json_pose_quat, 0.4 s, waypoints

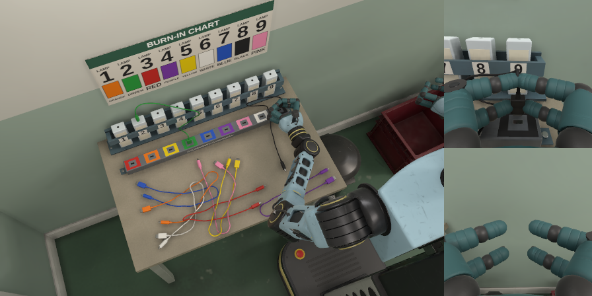R 421 -362 976, 100 0 -9, 0 -100 0, 22, tips 19 -19 109, 19 19 109, -19 19 109, -19 -19 109. L 593 95 884, 100 0 -1, 0 -100 1, 0, tips 19 5 107, 19 -5 107, -19 -13 108, -19 13 108. Base. Camera -33 547 2125, 39 -14 -91, -37 -93 -1
{"right": {"position": [0.421, -0.362, 0.976], "rotation": [0.001, 0.737, 0.001, 0.675], "gripper": 0.022, "thumb": [0.019, -0.019, 0.109], "index": [0.019, 0.019, 0.109], "middle": [-0.019, 0.019, 0.109], "ring": [-0.019, -0.019, 0.109]}, "left": {"position": [0.593, 0.095, 0.884], "rotation": [0.006, 0.712, 0.005, 0.702], "gripper": 0.000, "thumb": [0.019, 0.005, 0.107], "index": [0.019, -0.005, 0.107], "middle": [-0.019, -0.013, 0.108], "ring": [-0.019, 0.013, 0.108]}, "base": [0.000, 0.000, 0.000]}

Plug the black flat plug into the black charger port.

{"right": {"rotation": [0.002, 0.737, 0.001, 0.676], "middle": [-0.019, 0.019, 0.110]}, "left": {"position": [0.593, 0.094, 0.890], "rotation": [0.006, 0.711, 0.005, 0.703], "thumb": [0.019, -0.007, 0.095], "index": [0.019, 0.014, 0.088], "middle": [-0.019, 0.007, 0.088], "ring": [-0.019, -0.007, 0.088]}}
